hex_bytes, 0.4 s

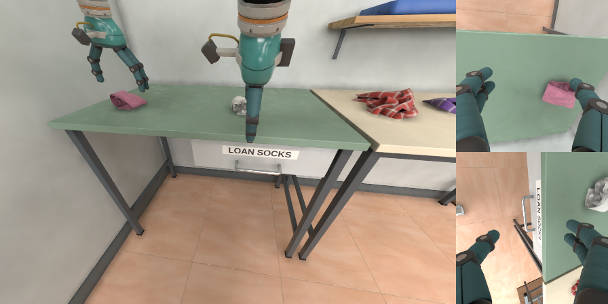R 50 118 305, 6 92 39, 14 -39 91, 100, tips 0 -59 145, 12 58 146, -12 58 147. L -317 91 490, -13 98 16, -98 -15 12, 116, tips 0 67 145, 12 -66 146, -12 -66 147. Base. Head 9 36. Camera 359, 0 58 81, 100 0 0

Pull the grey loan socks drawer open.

80080080080080080033C80080080080080080080080080080080080080080080014580080080080080080080080080061171B809800800
